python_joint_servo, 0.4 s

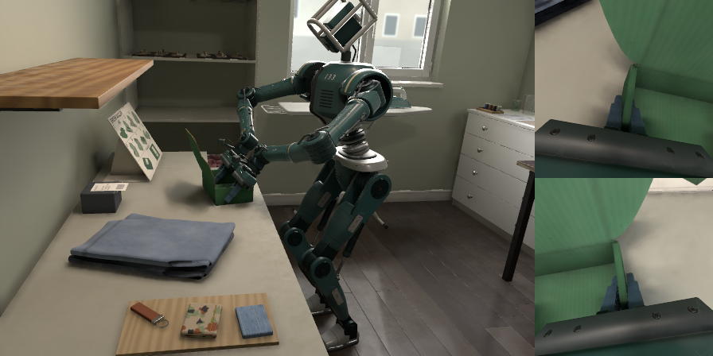R joints 72 29 -112 100 20 -66 96, 520 -113 29, 67 -3 -74, 5 -100 8, 12. L joints 61 29 -98 99 18 -70 91, 517 98 26, 65 3 -76, 3 -100 -1, 9. Torso joints 378. Base. Camera 856 1467 600, -32 -89 -33, -95 32 4
right.servo_j([1.261, 0.510, -1.954, 1.748, 0.355, -1.148, 1.668])
right.gripper.move(0.012)
left.servo_j([1.069, 0.512, -1.703, 1.722, 0.317, -1.219, 1.587])
left.gripper.move(0.009)
torso.move(0.378)
base.move(0.000, 0.000, 0.000)

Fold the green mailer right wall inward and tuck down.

right.servo_j([1.221, 0.462, -1.970, 1.672, 0.323, -1.169, 1.667])
left.servo_j([1.037, 0.502, -1.725, 1.693, 0.238, -1.191, 1.624])
left.gripper.move(0.004)
torso.move(0.377)
